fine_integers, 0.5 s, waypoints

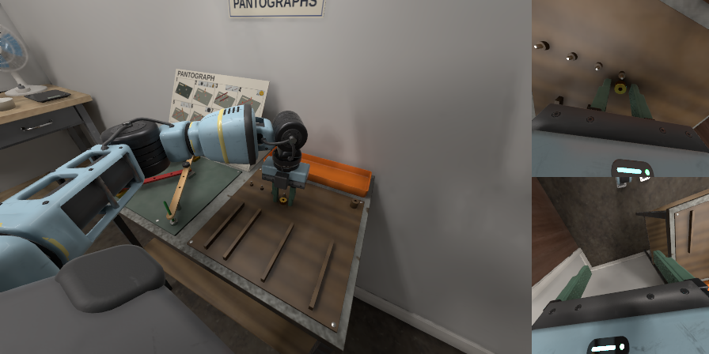R 384 -198 228, 0 0 -100, 0 100 0, 110. L 561 228 15, -1 0 -100, 24 -97 0, 33. Base. Head 34 39. Camera 210 48 412, 64 44 -63, 56 -83 0
38403,-19772,22811,8,31412,5,11000,56051,22783,1457,31166,3870,-94,3327,0,0,0,6001,6811

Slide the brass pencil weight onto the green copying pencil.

38404,-19769,22811,7,31412,5,11000,56035,22822,2097,31160,3869,-81,5,9,-17,0,5997,6811
